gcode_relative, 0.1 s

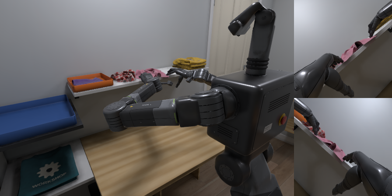R 587 -115 1193, 73 15 -67, 63 23 74, 96, tips 15 -10 124, 21 100 126, 4 105 126, -13 105 121, -28 103 103. L 591 99 1196, 72 -16 -68, -64 24 -73, 96, tips 15 11 124, 21 -97 127, 4 -104 126, -13 -104 122, -28 -100 104. Base. Camera -305 628 1493, 81 -47 -35, -52 -85 -5

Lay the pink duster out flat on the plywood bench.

T1 G91 G1 X-0.3 Y0.2 Z2.7 A0.1 B-0.1 C0.0 S90.6
T1 M100 (thumb) 0.0 2.1 0.5
T1 M100 (index) 0.0 6.0 -1.2
T1 M100 (middle) 0.0 -1.9 0.0
T1 M100 (ring) 0.0 -2.5 0.0
T1 M100 (little) 0.0 -1.6 1.0
T2 G91 G1 X-0.3 Y0.0 Z1.1 A-0.1 B-0.2 C0.0 S91.0
T2 M100 (thumb) 0.0 -3.5 0.9
T2 M100 (index) -0.4 -2.5 -0.5
T2 M100 (ring) 0.0 3.1 0.0
T2 M100 (little) 0.4 2.4 1.4
